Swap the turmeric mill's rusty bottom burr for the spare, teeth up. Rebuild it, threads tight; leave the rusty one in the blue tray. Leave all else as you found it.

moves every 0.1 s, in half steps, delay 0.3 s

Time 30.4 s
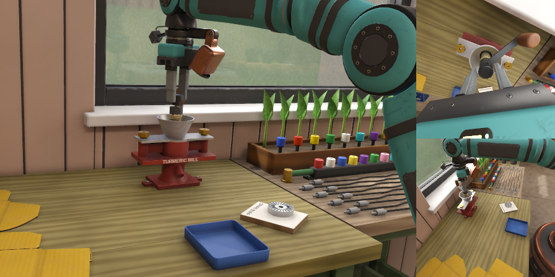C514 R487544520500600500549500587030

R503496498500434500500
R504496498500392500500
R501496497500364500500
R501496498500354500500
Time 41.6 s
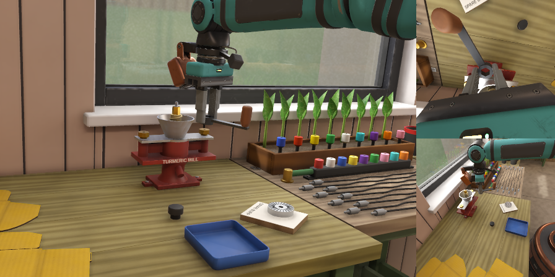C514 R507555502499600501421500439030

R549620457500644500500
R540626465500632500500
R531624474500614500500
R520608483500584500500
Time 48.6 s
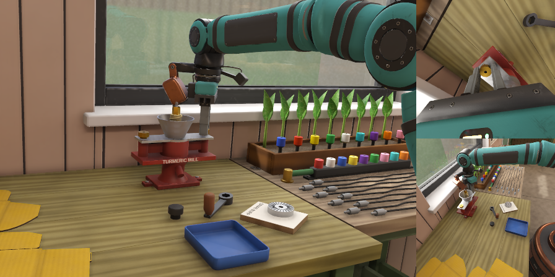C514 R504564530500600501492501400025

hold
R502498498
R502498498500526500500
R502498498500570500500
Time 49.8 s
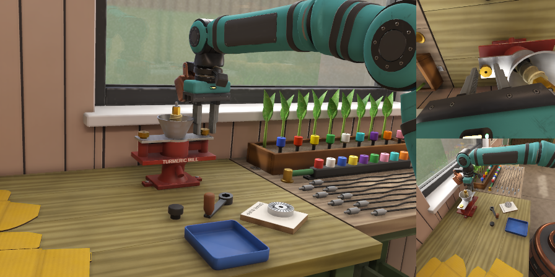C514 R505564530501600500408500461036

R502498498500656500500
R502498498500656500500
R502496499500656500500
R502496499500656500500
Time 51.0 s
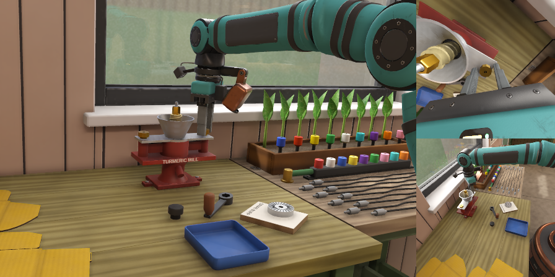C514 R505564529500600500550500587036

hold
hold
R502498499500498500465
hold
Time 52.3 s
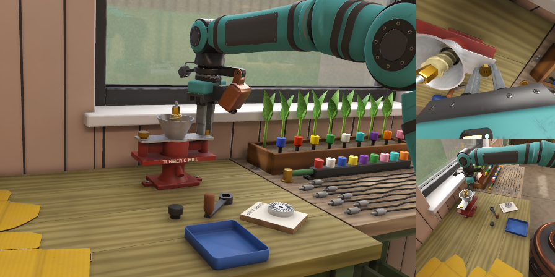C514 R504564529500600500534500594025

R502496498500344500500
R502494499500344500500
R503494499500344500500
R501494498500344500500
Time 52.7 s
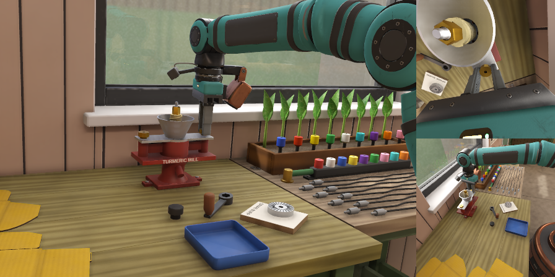C514 R504564530500600500454500589025

R502494499500344500500
R502494499500344500500
R501494498500344500500
R502494498500344500500
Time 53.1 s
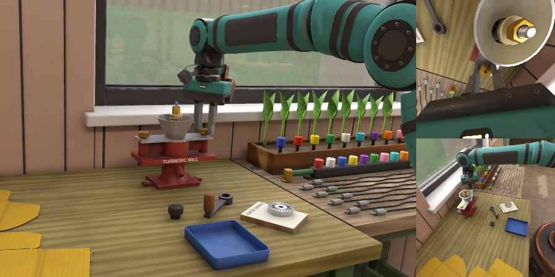C514 R504564530500600500403500525025

R502492498500344500500
R503492499500344500500
R503492499500344500500
R503492497500350500500
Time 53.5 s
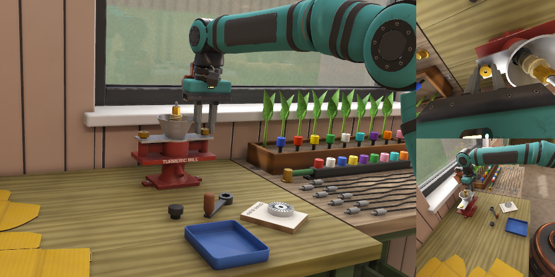C514 R504564530500600500417500445025

R503492498500390500500
R502492499500436500500
hold
hold
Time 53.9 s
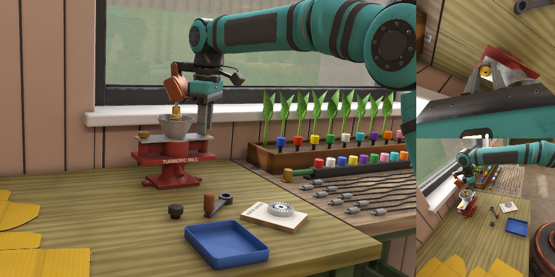C514 R504564530500600500481500402025

hold
hold
R502492498500500500510
hold
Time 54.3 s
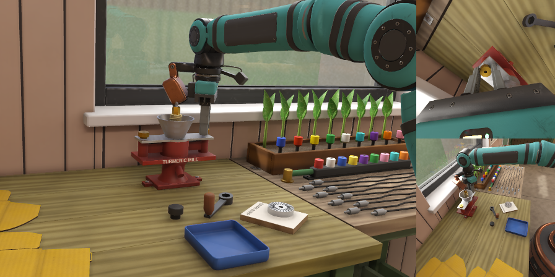C514 R504564530500600500492500400025

hold
hold
R502498500500524500500
R504498500500568500500
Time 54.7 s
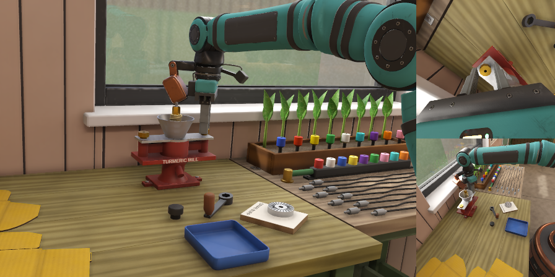C514 R504563529500600500492500400035

R502498500500612500500
R502500498500642500500
R501498497501652502500
R503498498501656502500
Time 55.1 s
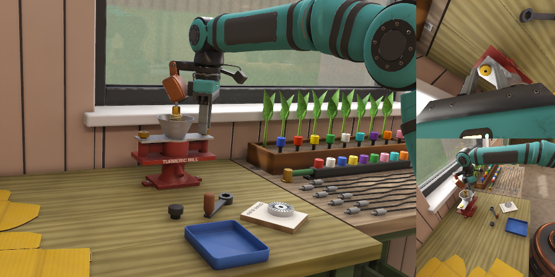C514 R504563530501600500466500406035

R503498497500656500500
R503498500500656500500
R501498498500656500500
R502498498500656500500
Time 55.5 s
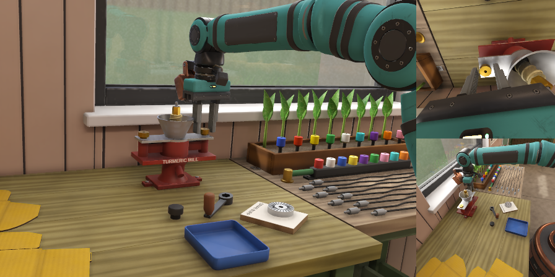C514 R505564529500600500408500461035

R502498498500656500500
R502498500500656500500
R502498499499656498500
R502498499499656498500
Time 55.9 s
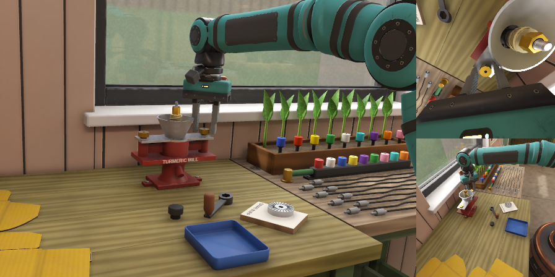C514 R504564529500600500409500542035

R501498498500656500500
R501498498500656500500
R503498499500656500500
R502498498500656500500
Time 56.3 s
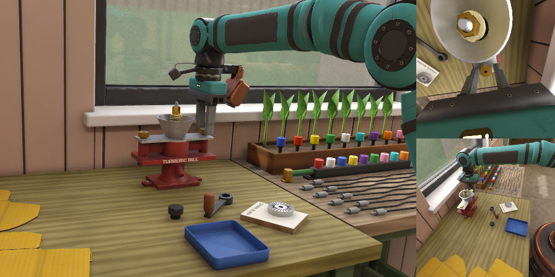C514 R504564529500600500470500595035

R502498500500632500500
R502498499500586500500
hold
R502498499500514500500
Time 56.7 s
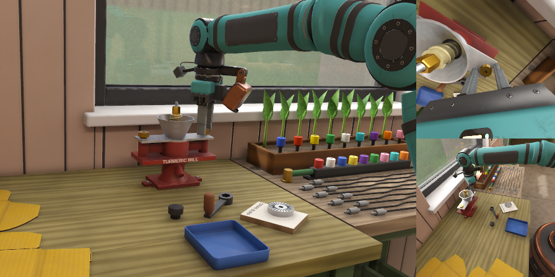C514 R504564529500600500550500587035

hold
hold
hold
R502496499500500500465
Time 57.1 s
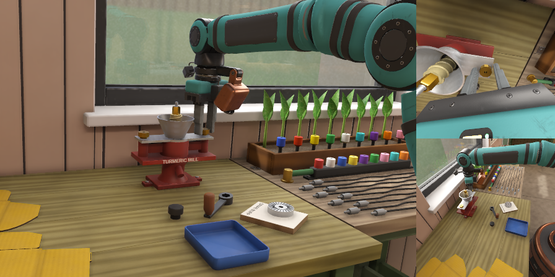C514 R504564529500600500565500576035

hold
hold
hold
R502496499500492500500
R502496499500454500500
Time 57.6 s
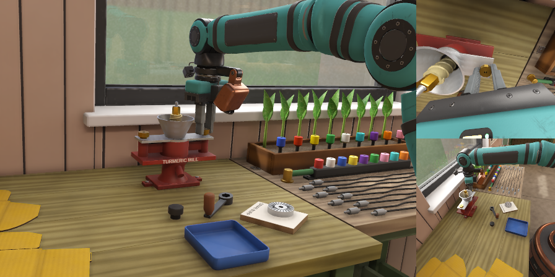C514 R504564530500600500565500576025

R502496499500408500500
R502496499500370500500
R502496499500352500500
R501494497500346500500
R502494498500344500500
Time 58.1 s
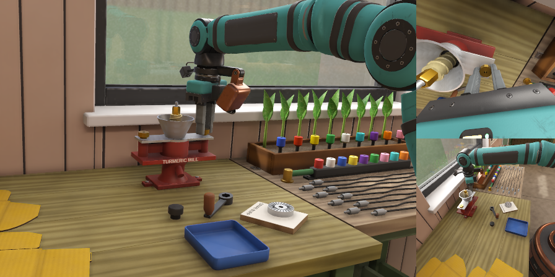C514 R504564530500600500543500590025

R502494498500344500500
R502494499500344500500
R501494498500344500500
R501494498500344500500
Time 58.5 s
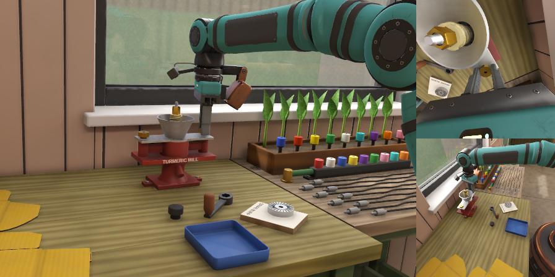C514 R504564529500600500463500593025

R502494499500344500500
R502492499500344500500
R501492498500344500500
R502492498500344500500
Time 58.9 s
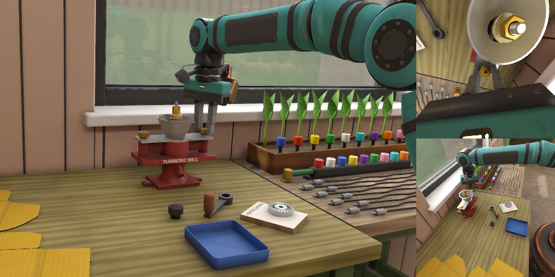C514 R504564529500600500406500535025

R502492498500344500500
R503492499500344500500
R501492498500344500500
R501492499500352500500
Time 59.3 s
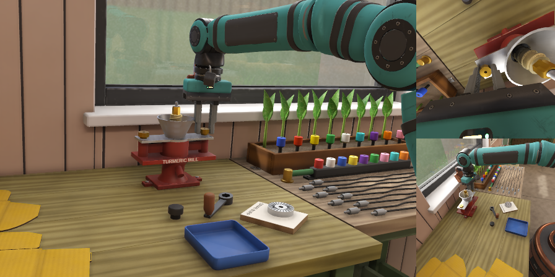C514 R504564529500600500411500454025

R502492499500390500500
R502492499500436500500
hold
hold
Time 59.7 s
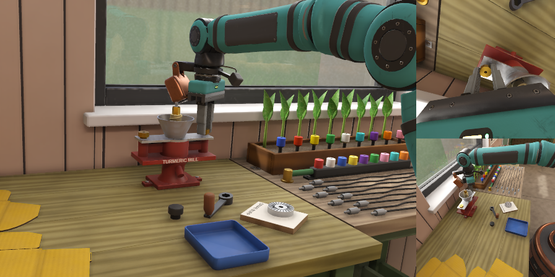C514 R504564529500600500473500404025

R502492498
hold
R502492498500500500511
hold
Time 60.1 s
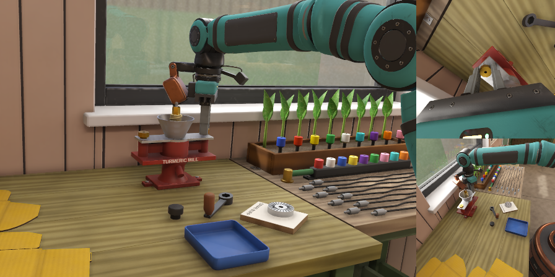C514 R504564529500600500492500400025

hold
hold
R502498500500524500500
R502498500500568500500
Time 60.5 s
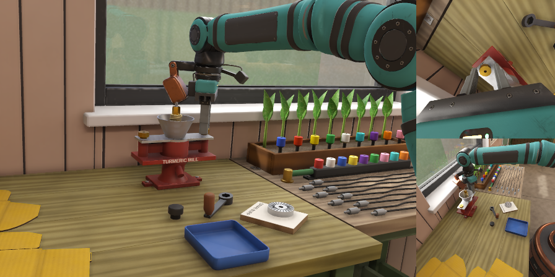C514 R504563529500600500492500400036

R502498500500614500500
R502498500500642500500
R501498497500652500500
R503498498502654499500
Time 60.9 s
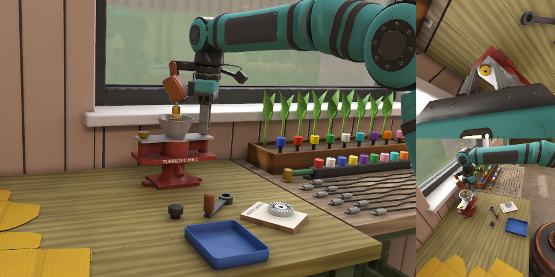C514 R504563529500600500475500403036

R503498497501656499500
R501498498501656498500
R501498498500656500500
R502498498500656500500
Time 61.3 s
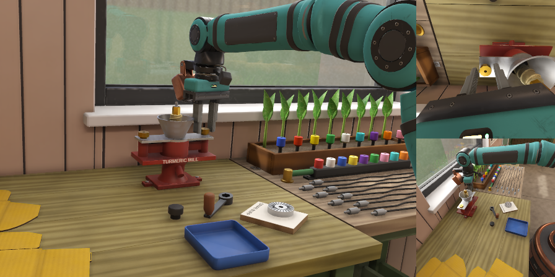C514 R504564529500600500413500451036

R502498498500656500500
R502498500500656500500
R502498499500656500500
R502498499500656500500
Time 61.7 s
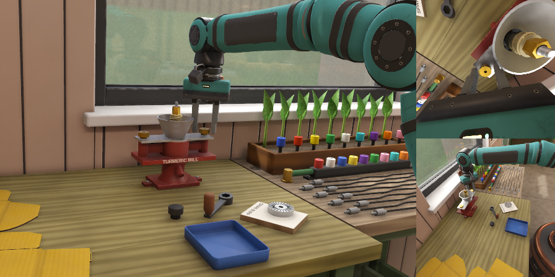C514 R504564529500600500405500532036

R503498500500656500500
R503498499501656498500
R503498499501656498500
R502498498500656500500
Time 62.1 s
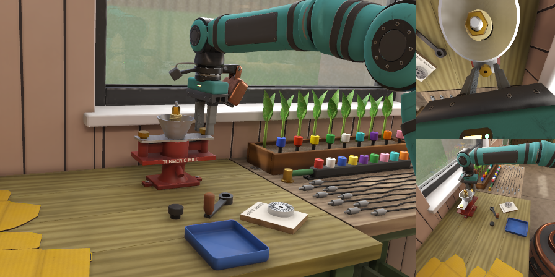C514 R504564529500600500460500592036

R502498498500632500500
R501498497500588500500
R502498499
hold
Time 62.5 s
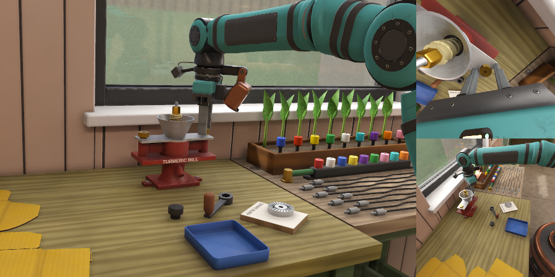C514 R504564529500600500542500591036

hold
hold
R502496499498498501465
hold
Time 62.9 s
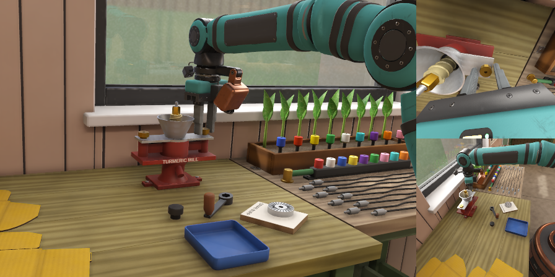C514 R504564529501600500565500576036

hold
hold
R502496499500494500500
R502496499500454500500
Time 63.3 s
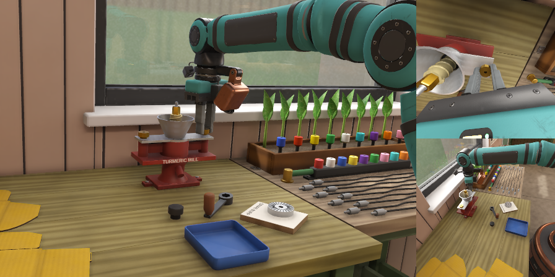C514 R504564529500600500565500576023

R502496499500408500500
R502496499500370500500
R502496499500352500500
R502494499500346500500
R502494498500344502500
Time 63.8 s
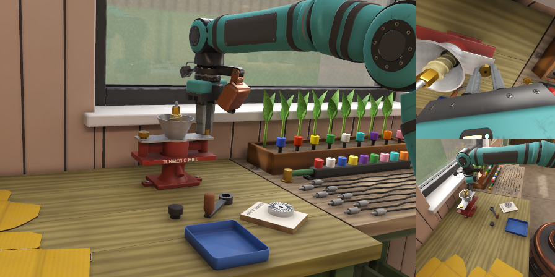C514 R504564529500600500543500591023

R502494498500344502500
R502494499500344500500
R503494499500344500500
R501494498500344500500
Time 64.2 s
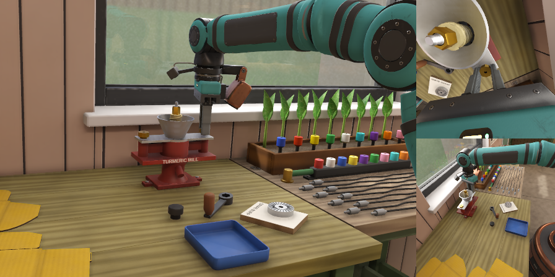C514 R504564530500600500463500593023

R502494499500344500500
R502492499500344500500
R501492498500344500500
R502492498500344500500
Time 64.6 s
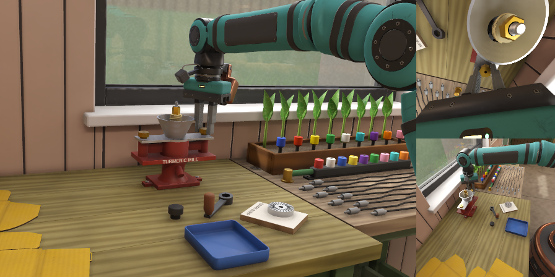C514 R504564529500600500406500535023

R502492498500344500500
R503492499500344500500
R501492498500344500500
R501492499500352500500
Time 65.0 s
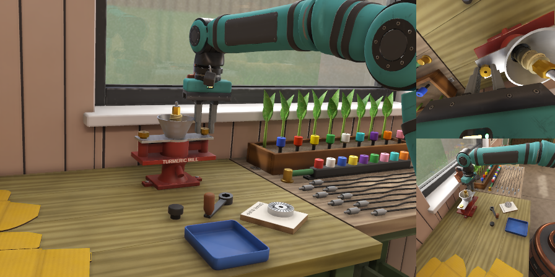C514 R504564529500600500411500454023

R502492499500390500500
R502492499500436500500
hold
hold
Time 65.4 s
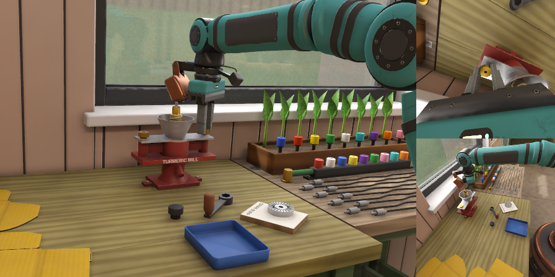C514 R504564530500600500473500404023

hold
hold
R502492498500500500512
hold
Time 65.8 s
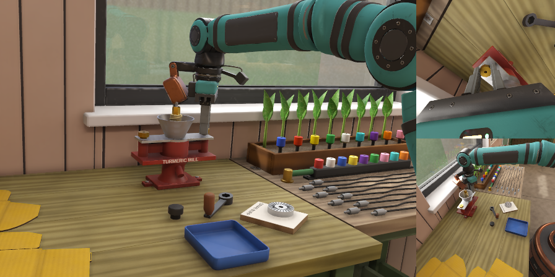C514 R504564530500600500492500400023

hold
hold
R502498500500524500500
R502498500500568500500
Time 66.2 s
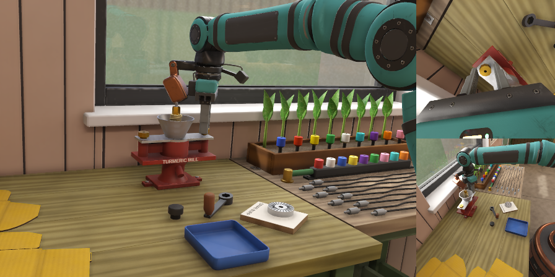C514 R504563529500600500492500400035

R502498500500612500500
R502498498500642500500
R501498497500652500500
R503498498500656500500
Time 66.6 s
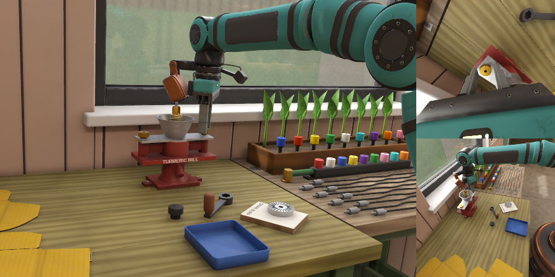C514 R504563530500600500466500406035

R503498497500656500500
R503498500500656500500
R503498499500656500500
R502498498500656500500
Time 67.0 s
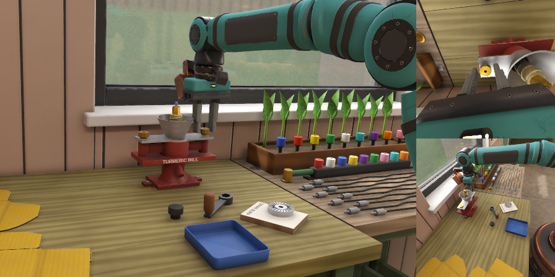C514 R504563529500600500408500460035

R502498498500656500500
R502498498500656500500
R502498499500656500500
R502498499500656500500
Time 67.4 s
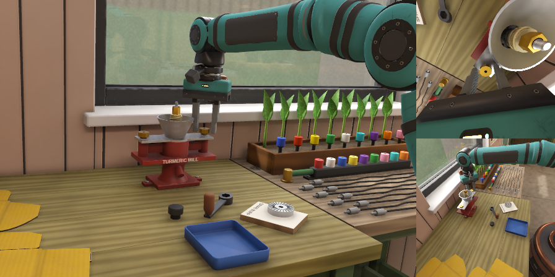C514 R505564529500600500409500542035

R501498498498656499500
R501498498498656499500
R503498499500656500500
R502498500500656500500
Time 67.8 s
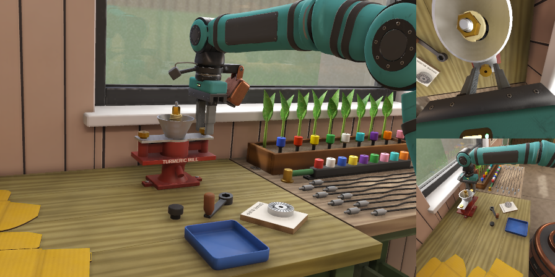C514 R504564529500600500470500595035

R502498500500632500500
R502498499500588500500
hold
hold
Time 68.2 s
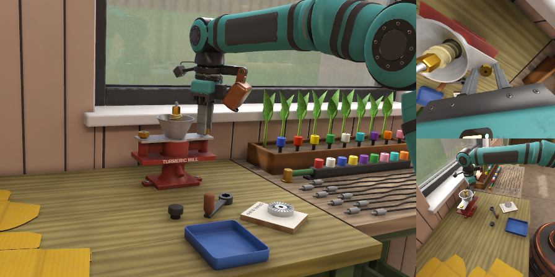C514 R504564529500600500550500587035

hold
hold
R502496499500498500465
hold
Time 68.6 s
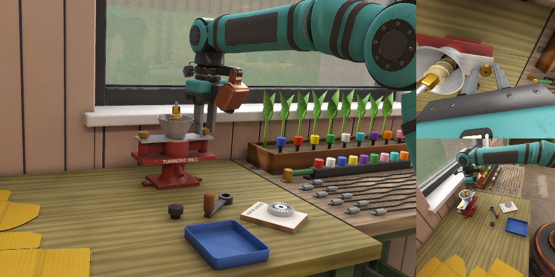C514 R504564529500600500565500576035

hold
hold
R502496499500494500500
R502496499500454500500
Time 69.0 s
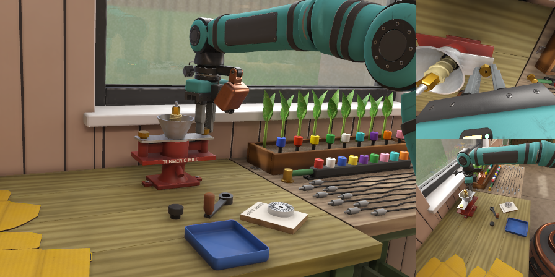C514 R504564530500600500565500576024

R502496499500408500500
R502496499500370500500
R502496499500352500500
R502496499500346500500
R502494498500344500500
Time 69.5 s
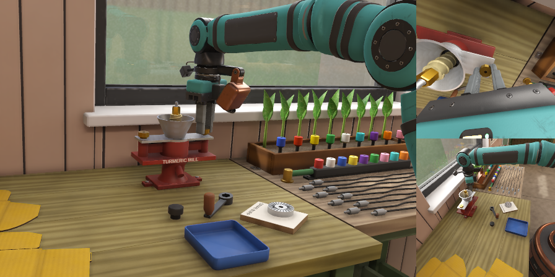C514 R504564530500600500542500591024

R502494498500344500500
R502494499500344500500
R503494499499344502500
R503494500499344502500
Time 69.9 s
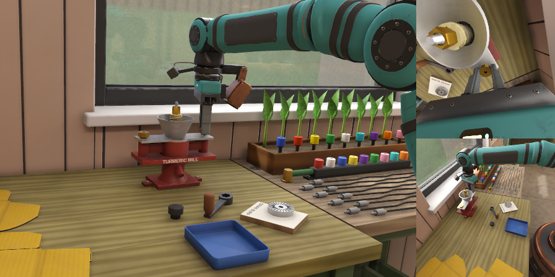C514 R504564529500600500463500593024

R502494499500344500500
R502494499500344500500
R502494500500344500500
R502492498500344500500
